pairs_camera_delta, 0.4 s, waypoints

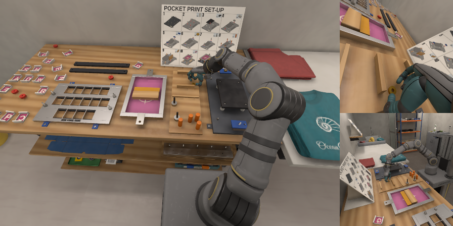R 125 -156 762, -9 65 76, -67 -60 44, 16, tips 14 19 91, 14 60 91, 5 37 62. Base. Head 3 54. Camera 543, 0 -58 -81

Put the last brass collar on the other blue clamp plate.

position x=+0 y=+8 z=+12 rotation rx=+0.5 ry=+0.0 rz=+0.0 grip=-1 thumb thumb_x=+0 thumb_y=+0 thumb_z=+0 index index_x=+0 index_y=+1 index_z=+0 middle middle_x=+0 middle_y=+0 middle_z=+0 | base forward=+0 left=+0 turn_left=+0.0
